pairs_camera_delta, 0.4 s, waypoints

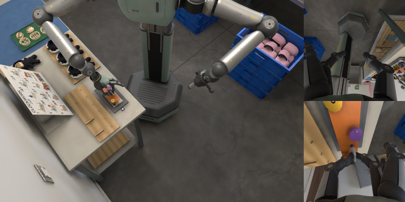R -248 -52 1426, 41 50 76, 69 -72 11, 0, tips 0 -9 144, 23 78 145, 0 6 146, -23 79 145. L 253 -109 1404, -23 10 97, -79 57 -25, 44, tips 0 31 144, 23 -101 131, 0 -30 146, -23 -102 129. Base. Camera 2175, -1 -42 -91

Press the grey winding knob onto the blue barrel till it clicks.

R: position x=+0 y=+3 z=+5 rotation rx=-0.5 ry=+0.0 rz=+0.2 thumb thumb_x=+0 thumb_y=+31 thumb_z=-22 index index_x=+0 index_y=+1 index_z=+0 middle middle_x=+0 middle_y=-47 middle_z=-42 ring ring_x=+0 ring_y=+0 ring_z=+0 | L: position x=+0 y=+0 z=+0 grip=-1 thumb thumb_x=+0 thumb_y=+0 thumb_z=+0 index index_x=+0 index_y=-2 index_z=-2 middle middle_x=+0 middle_y=+1 middle_z=+0 ring ring_x=+0 ring_y=+1 ring_z=+1 | base forward=+0 left=+0 turn_left=+0.0
